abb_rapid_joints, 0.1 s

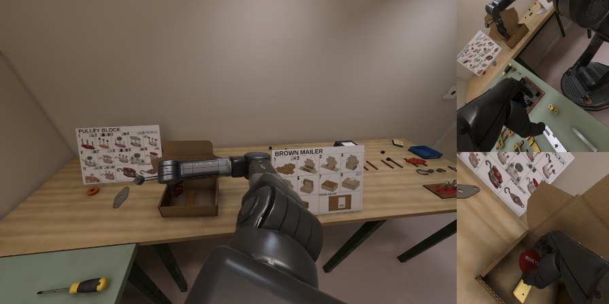R joints 29 63 -36 114 29 -93 85, 428 -409 90, -1 -1 -100, 65 -76 0, 32, tips 15 14 124, 15 78 125, 7 45 63, -10 42 56, -22 42 51. L joints -22 54 31 124 97 -94 -60, 241 343 122, -1 0 -100, -18 98 0, 40, tips 15 -9 124, 15 -85 125, 7 -43 74, -10 -40 66, -21 -39 59. Torso joints 368. Base. Head -66 35. Camera 27 -80 627, 33 -75 -58, -91 -40 0
T_ROB_R: MoveAbsJ [28.5,62.6,-36.2,114.2,29.0,-93.3,84.6], vmax, fine, tool0;
T_ROB_R: g_MoveTo 32.5;
T_ROB_R: Set_thumb [14.7,14.1,124.2];
T_ROB_R: Set_index [15.3,78.3,125.4];
T_ROB_R: Set_middle [6.6,44.9,62.9];
T_ROB_R: Set_ring [-10.0,42.2,56.2];
T_ROB_R: Set_little [-21.8,41.7,51.4];
T_ROB_L: MoveAbsJ [-22.2,53.6,30.6,124.2,96.7,-93.9,-59.7], vmax, fine, tool0;
T_ROB_L: g_MoveTo 39.8;
T_ROB_L: Set_thumb [14.9,-9.2,124.2];
T_ROB_L: Set_index [15.2,-84.6,125.3];
T_ROB_L: Set_middle [6.5,-43.3,74.2];
T_ROB_L: Set_ring [-9.6,-39.9,65.9];
T_ROB_L: Set_little [-21.0,-39.5,59.0];
Set_torso [367.9];
Set_base [0.0,0.0,0.0];
Set_head [-66.1,35.4];

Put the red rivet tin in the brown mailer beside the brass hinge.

T_ROB_R: MoveAbsJ [25.9,61.2,-39.9,110.7,25.0,-87.9,87.3], vmax, fine, tool0;
T_ROB_R: g_MoveTo 17.1;
T_ROB_R: Set_thumb [15.3,29.1,122.2];
T_ROB_R: Set_index [16.5,63.5,123.4];
T_ROB_R: Set_middle [6.6,44.4,63.6];
T_ROB_R: Set_ring [-10.5,41.7,56.7];
T_ROB_R: Set_little [-21.5,41.7,51.4];
T_ROB_L: MoveAbsJ [-22.2,53.6,30.6,124.3,96.7,-93.9,-59.7], vmax, fine, tool0;
T_ROB_L: g_MoveTo 40.0;
T_ROB_L: Set_thumb [14.7,-9.0,124.4];
T_ROB_L: Set_index [15.2,-84.8,125.3];
T_ROB_L: Set_middle [6.6,-43.3,74.3];
T_ROB_L: Set_ring [-9.7,-39.8,65.8];
T_ROB_L: Set_little [-20.7,-39.5,59.1];
